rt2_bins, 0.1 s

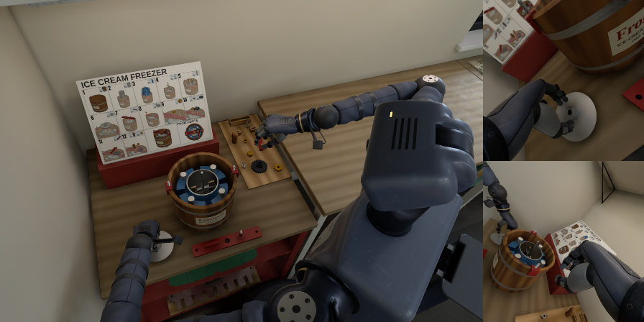R 450 -200 303, 35 24 -90, 74 52 43, 6, tips 15 32 125, 15 62 126, 6 44 74, -10 40 66, -22 39 59. L 566 198 50, 0 0 -100, -77 64 0, 39, tips 15 -19 124, 23 -74 125, 6 -74 126, -10 -41 66, -21 -39 60. Base. Camera 105 395 1063, 36 -51 -78, -77 -64 6

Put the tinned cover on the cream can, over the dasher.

0 128 128 128 128 128 128 238 128 128 128 128 128 128 128 128 128 128 128 128 128 128 128 128 128 121 128 129 128 152 128 128 128 128 128 128 128 128 128 128 128 128 128 128 128 128 128 128
